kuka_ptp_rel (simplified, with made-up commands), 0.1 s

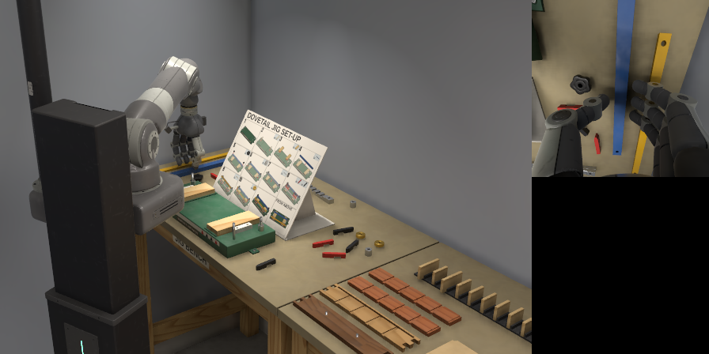R joints -18 77 25 42 -49 77 -54, 734 337 50, 0 0 -100, 38 92 0, 36, tips 0 -31 176, 30 28 178, 0 29 178, -30 28 178. Torso joints 880. Base. Camera -1190 -1150 1053, 78 48 -40, 52 -85 0

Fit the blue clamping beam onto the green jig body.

PTP_REL {A1 -0.01, A2 0.11, A3 -0.01, A4 -0.18, A5 -0.01, A6 0.06, A7 -0.09}
GRIP(36.6)
